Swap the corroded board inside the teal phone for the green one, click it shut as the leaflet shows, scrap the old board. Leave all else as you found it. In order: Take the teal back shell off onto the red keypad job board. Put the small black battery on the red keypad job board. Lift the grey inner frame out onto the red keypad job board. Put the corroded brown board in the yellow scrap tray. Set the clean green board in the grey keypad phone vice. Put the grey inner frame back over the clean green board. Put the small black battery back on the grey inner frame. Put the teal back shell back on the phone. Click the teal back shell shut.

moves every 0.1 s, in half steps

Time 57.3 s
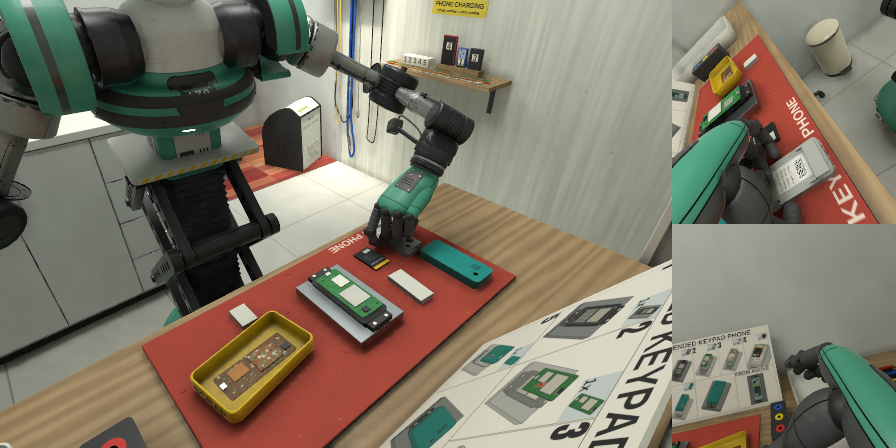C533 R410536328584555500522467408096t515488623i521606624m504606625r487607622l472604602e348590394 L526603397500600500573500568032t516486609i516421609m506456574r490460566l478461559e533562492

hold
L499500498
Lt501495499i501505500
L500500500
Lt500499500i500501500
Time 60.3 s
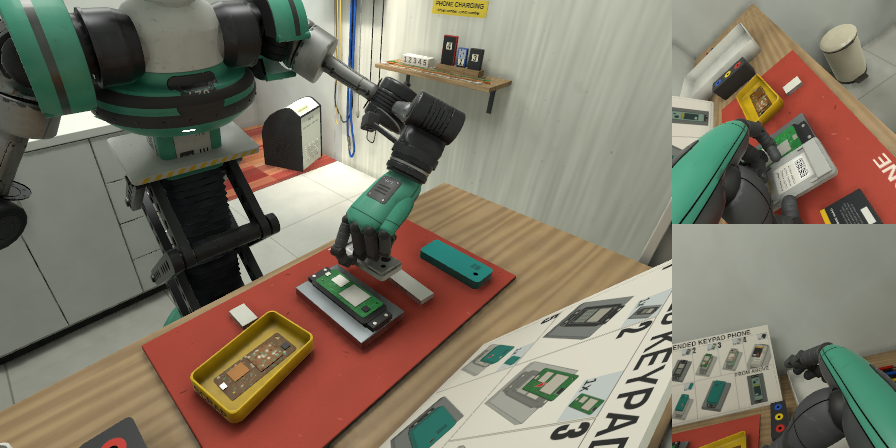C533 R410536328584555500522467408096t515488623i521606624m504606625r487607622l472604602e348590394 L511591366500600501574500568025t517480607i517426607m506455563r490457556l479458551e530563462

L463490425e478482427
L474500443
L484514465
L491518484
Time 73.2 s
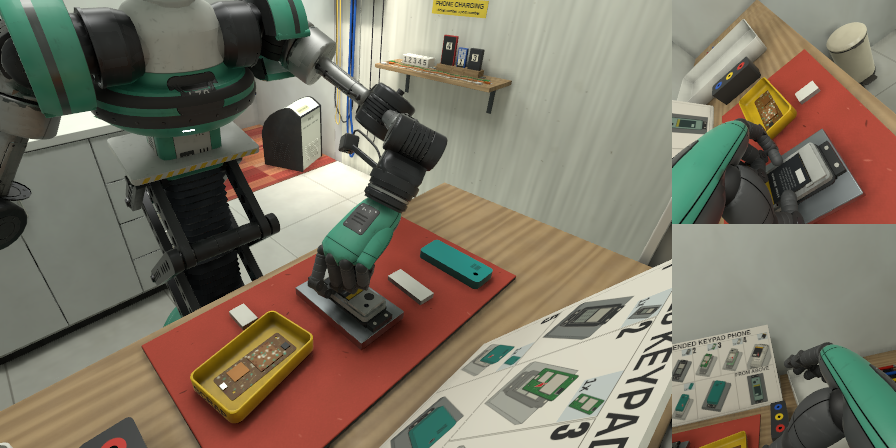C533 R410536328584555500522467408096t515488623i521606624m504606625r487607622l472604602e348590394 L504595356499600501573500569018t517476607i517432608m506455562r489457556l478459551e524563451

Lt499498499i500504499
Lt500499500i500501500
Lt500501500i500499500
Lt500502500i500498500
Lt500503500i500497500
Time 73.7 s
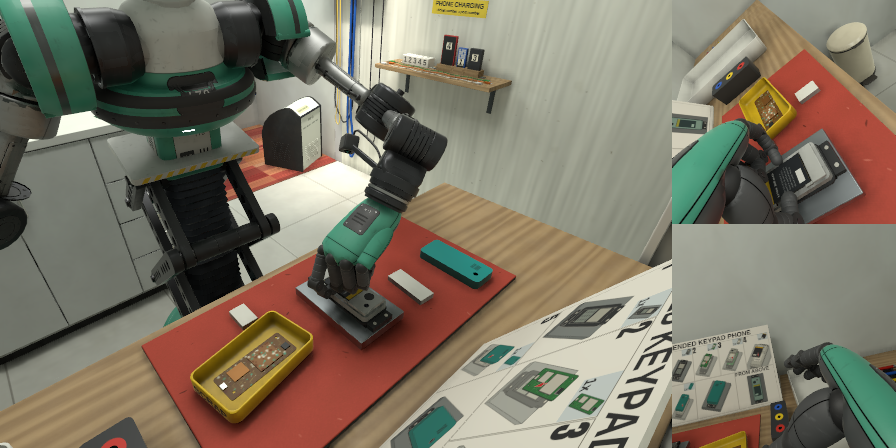C533 R410536328584555500522467408096t515488623i521606624m504606625r487607622l472604602e348590394 L504595356499600501573500569020t517477607i517430608m506455562r489457556l478459551e524563451

Lt500504500i500496500m500500501r500500501l500500501
Lt499503500i499495500m500501505r500502503l500500503
Li499497500m500502507r501503504l500501503
Lm500502508r501503504l501502505
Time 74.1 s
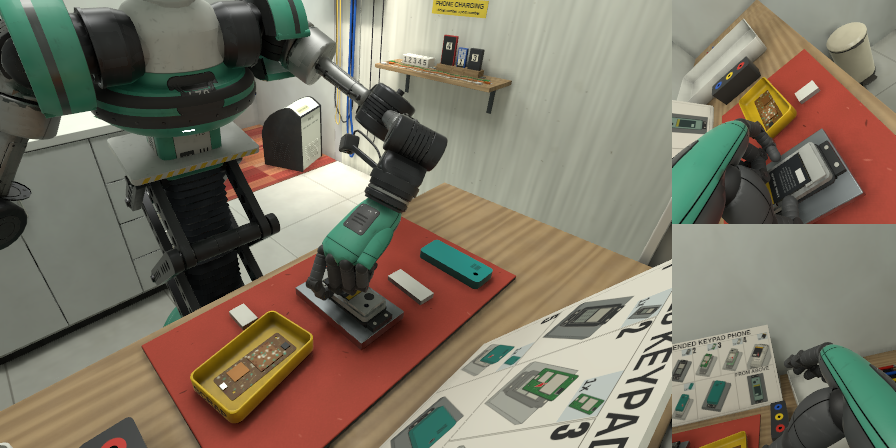C533 R410536328584555500522467408096t515488623i521606624m504606625r487607622l472604602e348590394 L504595356499600501573500569025t516481607i516425608m506456568r490460560l478459554e524563451

Lm500500506r500501506l501501503
Lm500500504l500500503
Ll500500502
Lm500500501r500499502
Ll501500501
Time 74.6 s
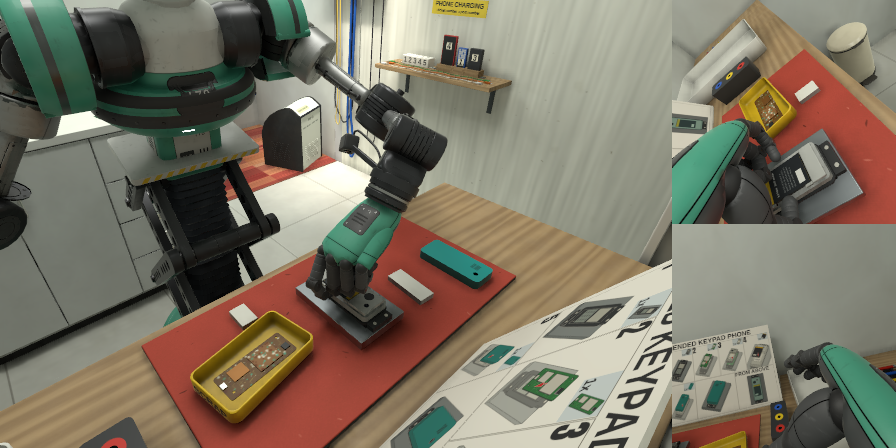C533 R410536328584555500522467408096t515488623i521606624m504606625r487607622l472604602e348590394 L504595356499600501573500569025t516481607i516426608m506457574r490460565l478460558e524563451

L500490500m500500501l501500501e504490499
L500476500e508484498
L510466506l500501501
L530470517
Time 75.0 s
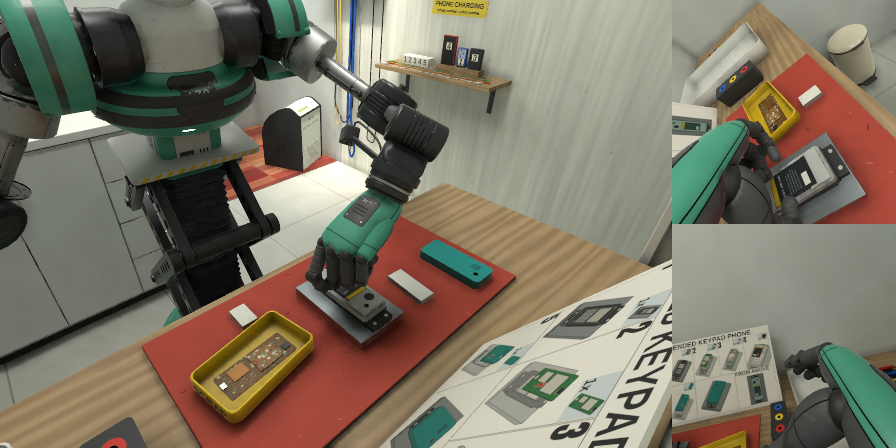C533 R410536328584555500522467408096t515488623i521606624m504606625r487607622l472604602e348590394 L505591356499600501573500569025t516481607i516426608m506457574r490460566l479461559e526561451

L543474521
L541484522
L529490515502500499500
hold
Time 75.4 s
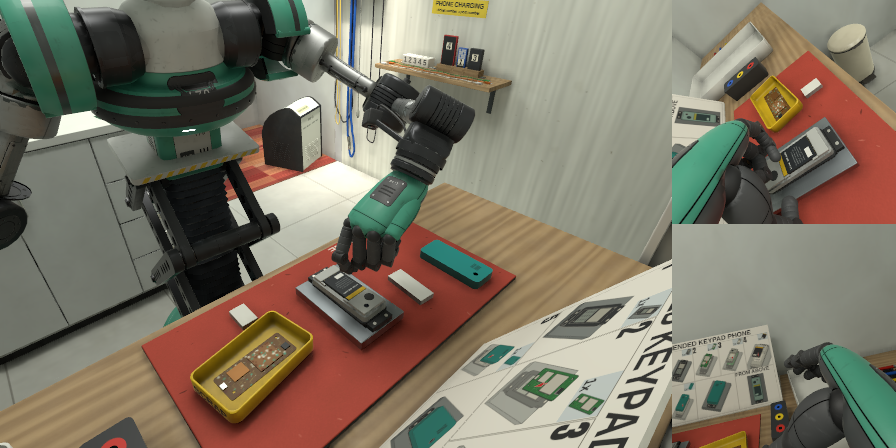C533 R410536328584555500522467408096t515488623i521606624m504606625r487607622l472604602e348590394 L513587360499600501573500569025t516481607i516426608m506457574r490460566l478461560e528559455

hold
hold
L501500502
L501500502i500499502
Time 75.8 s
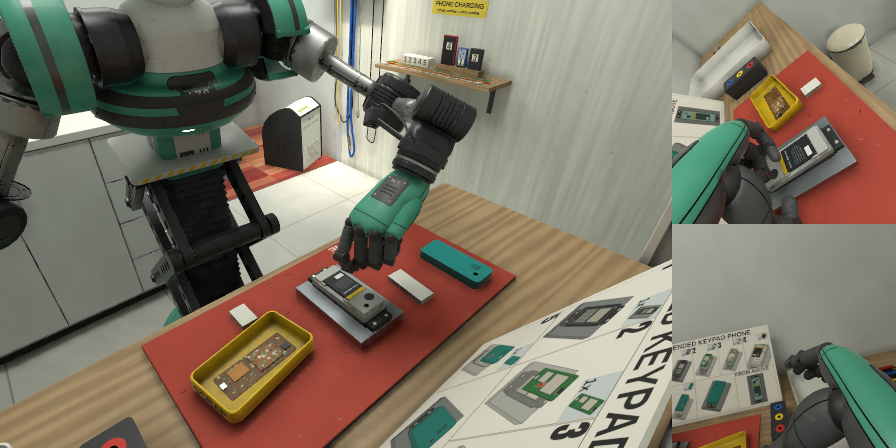C533 R410536328584555500522467408096t515488623i521606624m504606625r487607622l472604602e348590394 L513587360499600501573500569025t516481607i516426608m506457574r490460566l478461560e528559454

Lt501505508i499493510
Lt501514516i498481516
Lt499525515i499476512
Lt499524508i501482505
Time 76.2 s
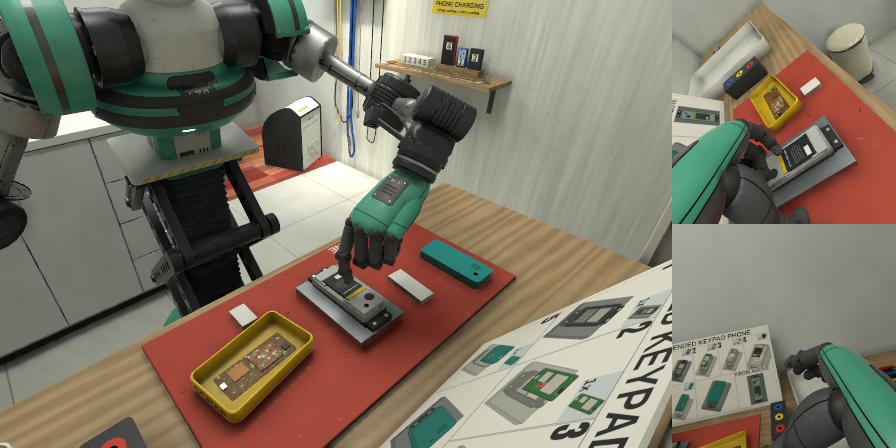C533 R410536328584555500522467408096t515488623i521606624m504606625r487607622l472604602e348590394 L513587361499600501573500569050t517496622i514405624m506457574r490460566l478461560e528559455

Lt500515501
Lt499507499i500495499
Lt499503499i500497499
hold
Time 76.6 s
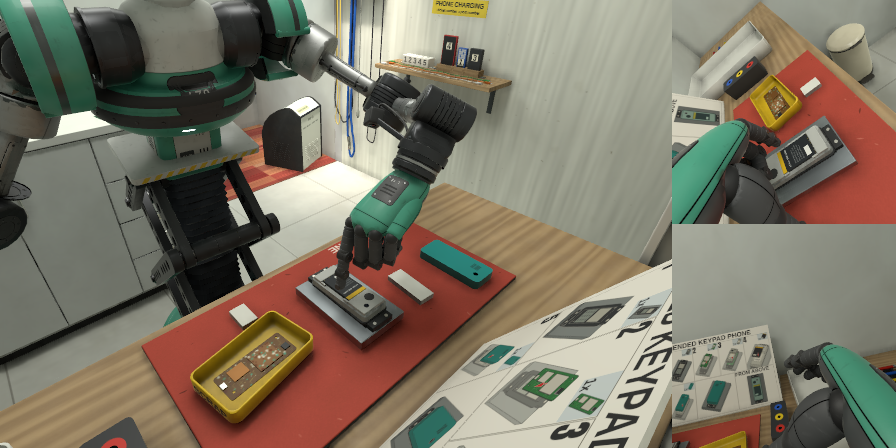C533 R410536328584555500522467408096t515488623i521606624m504606625r487607622l472604602e348590394 L513587361499600501573500569071t516511623i515395624m506457574r490460566l478461560e528559455

L502498501t500494501i500508501
L520488511495500497500t500488501i500514502
L539480522492500492500t500484501i500515501
L564488536486502487500t500494501i500506501m500500499r500500499
